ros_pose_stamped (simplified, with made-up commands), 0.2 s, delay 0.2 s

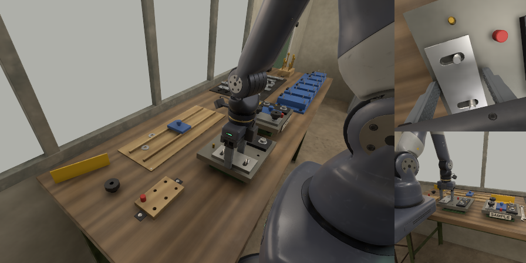R 323 -82 63, 0 1 -100, -2 -100 -1, 68. Base. Camera 157 352 438, 48 -69 -54, -81 -58 2
pose: {position: {x: 0.3231, y: -0.0821, z: 0.0635}, orientation: {x: -1.000, y: 0.011, z: -0.001, w: 0.003}}
gripper: {position: 0.0677}
base: {forward: 0.0000, left: 0.0000, turn_left: 0.000}

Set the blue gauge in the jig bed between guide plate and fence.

pose: {position: {x: 0.3624, y: -0.0950, z: 0.1060}, orientation: {x: -1.000, y: 0.011, z: -0.001, w: 0.003}}
